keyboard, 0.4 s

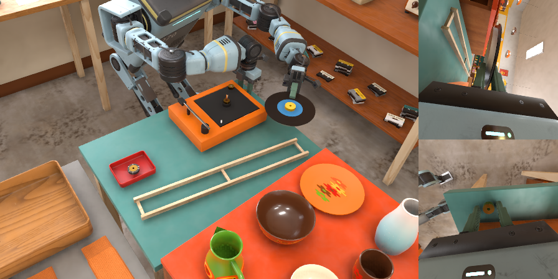R 172 1016 1264, 0 100 1, 69 0 -72, 36. L 320 898 1079, -27 1 -96, 1 -100 -1, 13. Camera 1030, 2 72 69, 100 -3 0

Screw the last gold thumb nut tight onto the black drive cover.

R> r1 x35 L> x13
